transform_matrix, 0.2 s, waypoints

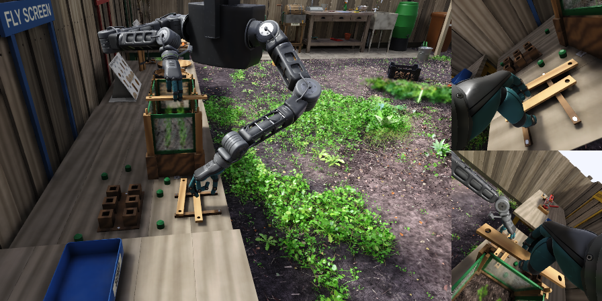R 433 51 1081, 1 0 -100, 74 67 1, 20, tips 16 28 124, 24 64 125, 6 63 125, -10 43 56. L 555 254 786, 1 0 -100, -65 76 -1, 45, tips 15 -17 125, 24 -77 125, 6 -77 125, -10 -40 66. Base. Camera 1361 802 1481, -77 -44 -47, -51 86 2
right matrix: -0.672 0.740 0.011 0.433 0.740 0.672 -0.002 0.051 -0.009 0.007 -1.000 1.081; gripper: 0.020; thumb: 0.016 0.028 0.124; index: 0.024 0.064 0.125; middle: 0.006 0.063 0.125; ring: -0.010 0.043 0.056
left matrix: -0.756 -0.654 0.008 0.555 -0.654 0.756 0.000 0.254 -0.006 -0.005 -1.000 0.786; gripper: 0.045; thumb: 0.015 -0.017 0.125; index: 0.024 -0.077 0.125; middle: 0.006 -0.077 0.125; ring: -0.010 -0.040 0.066
base: 0.000 0.000 0.000

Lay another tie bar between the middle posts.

right matrix: -0.679 0.734 0.011 0.434 0.734 0.679 -0.004 0.049 -0.010 0.006 -1.000 1.081; gripper: 0.006; thumb: 0.019 0.056 0.114; index: 0.022 0.050 0.120; middle: 0.005 0.050 0.119
left matrix: -0.756 -0.654 0.001 0.555 -0.654 0.756 -0.003 0.253 0.001 -0.003 -1.000 0.785; index: 0.024 -0.076 0.125; ring: -0.010 -0.041 0.065
base: -0.003 -0.001 -0.039
